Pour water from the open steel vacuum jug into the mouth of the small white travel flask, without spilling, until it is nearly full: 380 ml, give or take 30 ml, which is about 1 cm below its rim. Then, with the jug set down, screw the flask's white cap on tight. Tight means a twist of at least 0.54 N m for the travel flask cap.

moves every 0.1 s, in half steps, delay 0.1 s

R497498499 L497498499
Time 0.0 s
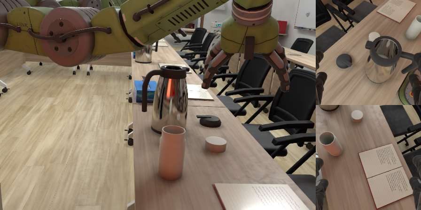C518 R545532402521580557597491477126t518426647i518574647m482574647r482426647e467517390 L513532565550566444425501434126t518574647i518426647m482426647r482574647e437509540

Lt500502499i500498499m500498499r500502499
Lt500510495i500490495m500490495r500510495
Lt500519488i500480489m500480489r500520489
Lt500522484i500476485m500476485r500524485
Lt500517486i500482487m500482487r500518487
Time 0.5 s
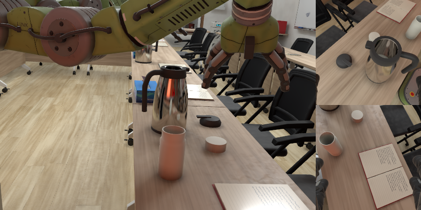C518 R545532403521580557597491477126t518426647i518574647m482574647r482426647e467517390 L513532565550566444425501434126t518589638i518412639m482412639r482588639e437509540

hold
Lt500503497i500496496m500496496r500504496
Li500498498m500498498r500502498
Lt500499500i500500499m500500499r500500499
R503506512497496499500 L497512499499504498500t500494505i500507504m500507504r500493504
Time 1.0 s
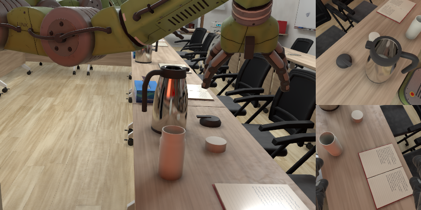C518 R545532402521580557597491477126t518426647i518574647m482574647r482426647e467517390 L513532565550566444425501434126t518601627i518398629m482398629r482602629e437509540

R510516532492490503500 L494534502498510497500t500488509i500512507m500512507r500488507
R514526560487484506500 L492560506494514492500t500488510i500512508m500512508r500488508
R518532584482480510500 L488582508490518490500t500494505i500506504m500506504r500494504
R517534604481482515500 L484598508484520484500t500496503i500505504m500505504r500495504
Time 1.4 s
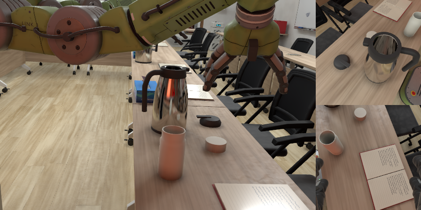C518 R547537411513584553599493486126t518426647i518574647m482574647r482426647e471515396 L512542565548562438420502440126t518589637i518411637m482411637r482589637e438514543

R512530615480488521500 L480608506481518479500t500495503i500505503m500505503r500495503
R504524620481494525500 L475614502474508476500i500505504m500505504r500495504
R496514623479500526500 L470614499469500475500t500496503i500505503m500505503r500495503
R489506623478504525500 L469606490464492479500t500497502
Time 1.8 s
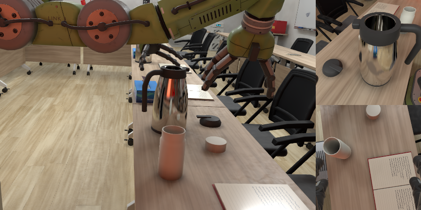C518 R549544436494591541599509494126t518426647i518574647m482574647r482426647e480510411 L508565566549543424415506448126t518584640i518416641m482416641r482584641e438524550

R483500620477506523500 L470594484464488483500t500501499i500503501m500503501r500497501
R476494615478502517500e521456578 L474576479469488490500t500496501i500510504m500510504r500490504
R474490604480498509500 L478554479478492496500t500499501i500500501m500500501r500500501
R473490586483494504500 L485532481489494498500t500497502i500504502m500504502r500496502
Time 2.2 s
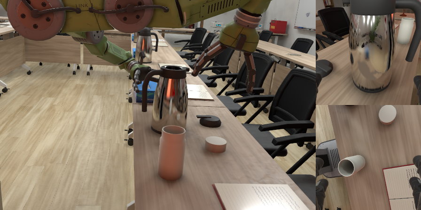C518 R545544462481595524597522489126t518426647i518574647m482574647r482426647e485501427 L503583563558517420419501441126t518581642i518423644m482423644r482577644e437532554

R478490563487492502500 L490512490496498498500t500500501i500497499m500497499r500503499
R483494536493494500500 Li500497498m500497498r500503498
R492496513 Lt500501500i500496498m500496498r500504498
hold
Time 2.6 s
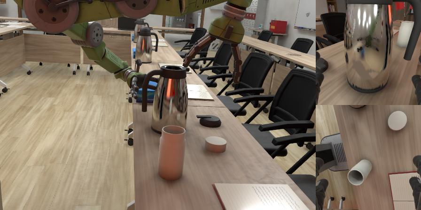C518 R541543474478597515597523491126t518426647i518574647m482574647r482426647e485498435 L502586562559513420420500440126t518581643i518420643m482420643r482580643e436533555

hold
hold
hold
R496498498499498498500
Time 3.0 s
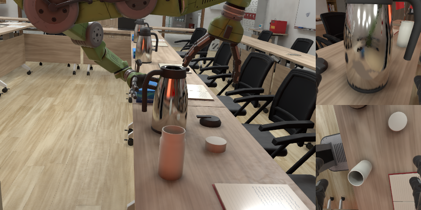C518 R541543474479596515597523492126t518426647i518574647m482574647r482426647e485498434 L502586561559514420420500440126t518581643i518419643m482419643r482581643e436533555

R495498496 L495496496
R497498495500500500500
R497498495
hold
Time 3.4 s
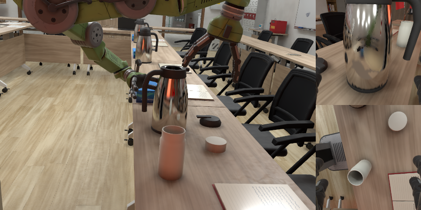C518 R541543473479597515597522492126t518426647i518574647m482574647r482426647e484498434 L501586561559514420420500440126t518581643i518419643m482419643r482581643e436533554

hold
L509500482500496500500
L521502464500492500500
L530506448
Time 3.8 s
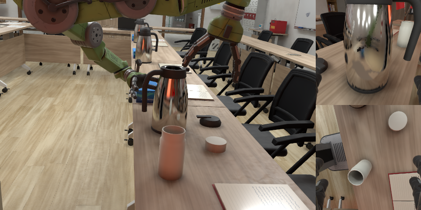C518 R541543474479597515597522492126t518426647i518574647m482574647r482426647e484498434 L503586559560514422421500439126t518581643i518419643m482419643r482581643e435535549

L537506441500496500500
L541508439500496500500
L541508443
L537506451
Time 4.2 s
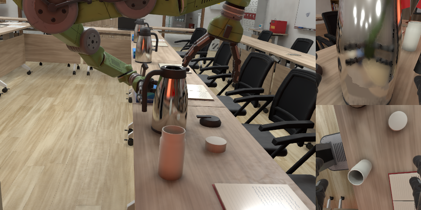C518 R541543473479597515597523492126t518426647i518574647m482574647r482426647e484498434 L512588547562514423422500437126t518581643i518419643m482419643r482581643e436539540

L531506460
L524504464
L520502472
L510500483
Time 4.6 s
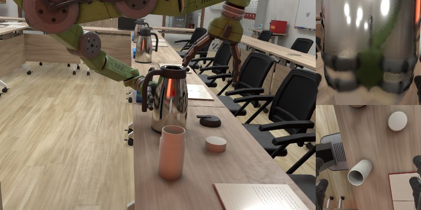C518 R541543473479597515597522492126t518426647i518574647m482574647r482426647e484498435 L519589539563514423423500437126t518581643i518419643m482419643r482581643e437540536

L502500492
L498498497
Lt500494503i500502501m500502501r500498501
Lt500492504i500504503m500504503r500496503
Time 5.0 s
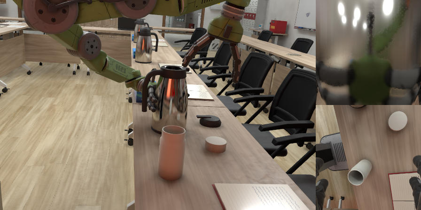C518 R541543473479597515597522492126t518426647i518574647m482574647r482426647e484498434 L520590538563514424423500437126t518581643i518419643m482419643r482581643e437540535

hold
Lt500498501i500505503m500505503r500495503
Lt500502499i500507502m500507502r500493502
Lt500505497i500507501m500505501r500495501
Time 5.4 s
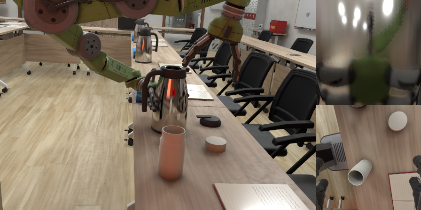C518 R541543473479597515597522492126t518426647i518574647m482574647r482426647e484498434 L520590538563514423423500437126t518574646i518424646m482423646r482577645e437540535

Lt500504498m500501500r500499500
Lt500494502i500508503m500510503r500489504
Lt500480507i500527506m500530507r500469507
Lt500468507i500546504m500549505r500450505
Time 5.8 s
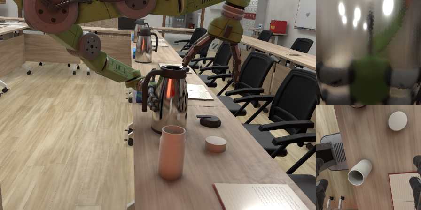C518 R541543473479597515597522492126t518426647i518574647m482574647r482426647e484498434 L520590538563514423423500437126t518576645i518430647m482427646r482574646e437540535

Lt500468505i500550501m500552502r500445503
Li500550501m500552502
Lt500472504i500549501m500551502
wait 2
L495482489
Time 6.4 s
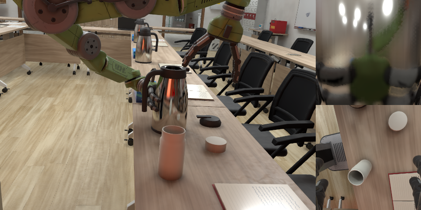C518 R541543473479597515597522492126t518426647i518574647m482574647r482426647e484498435 L519589538563514424423500436118t518568647i518434648m482432647r482570647e437540535

L491466480500504500500
L485448464500512500500
L479438451500520500500
L470440441497526507500
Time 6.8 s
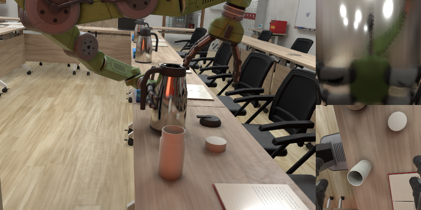C518 R542543474479597515597523492126t518426647i518574647m482574647r482426647e484498434 L517584532558515420419499441118t518568647i518434648m482431647r482570647e433540529

L469450436493530514500
L469462436492530520500
L471472435491528523500
L470474434492528524500
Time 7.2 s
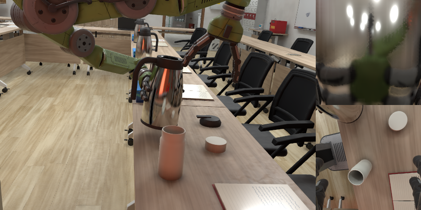C518 R541543473479597515597523492126t518426647i518574647m482574647r482426647e484498434 L510577518539518410410486458118t518568647i518434648m482431647r482570647e433536525

L468478432494526526500
L467480430496524527500
L465484430497524528500
L466484429497522531500
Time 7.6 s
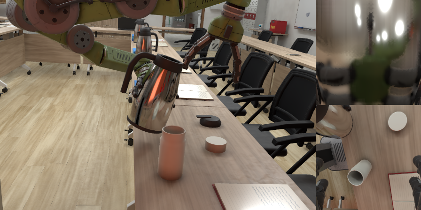C518 R541543473479597515597523492126t518426647i518574647m482574647r482426647e484498434 L503575504518520404409467476118t518568647i518434648m482431647r482569647e433532521

L466488429498520533500
L465490427500518532500
L464492425501516533500
L462494422502516535500
